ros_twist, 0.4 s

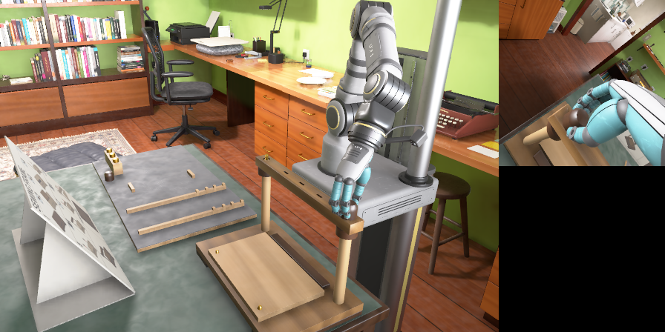R 362 348 245, -1 1 -100, 97 25 -1, 21, tips 10 23 104, 20 56 105, 6 57 104. Base. Camera 827 815 620, -44 -79 -42, -87 49 0

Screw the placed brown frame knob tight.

twist: {linear: {x: 0.000, y: 0.000, z: 0.000}, angular: {x: -0.01, y: 0.01, z: -0.84}}
gripper: {position: 0.006}
thumb: {thumb_x: 0.002, thumb_y: 0.003, thumb_z: -0.003}
index: {index_x: 0.000, index_y: 0.000, index_z: 0.000}
middle: {middle_x: 0.000, middle_y: 0.000, middle_z: 0.000}
cmd_vel: {linear: {x: 0.000, y: 0.000}, angular: {z: 0.000}}
